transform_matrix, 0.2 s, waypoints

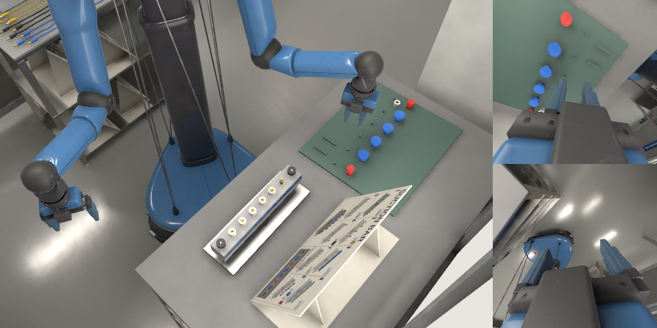R 445 -378 144, 0 0 -100, 0 -100 0, 94. L 347 466 138, 0 -1 -100, -65 -76 0, 33. Base. Camera 1078 -38 1207, -53 12 -84, 27 96 -4
right matrix: 1.000 0.000 0.002 0.445 0.000 -1.000 0.002 -0.378 0.002 -0.002 -1.000 0.144; gripper: 0.094
left matrix: 0.759 -0.651 -0.001 0.347 -0.651 -0.759 -0.006 0.466 0.003 0.005 -1.000 0.138; gripper: 0.033
base: 0.000 0.000 0.000

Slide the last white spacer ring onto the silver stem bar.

right matrix: 1.000 0.000 0.002 0.445 0.000 -1.000 0.001 -0.377 0.002 -0.001 -1.000 0.144
left matrix: 0.790 -0.614 -0.003 0.326 -0.614 -0.790 -0.002 0.515 -0.001 0.003 -1.000 0.137
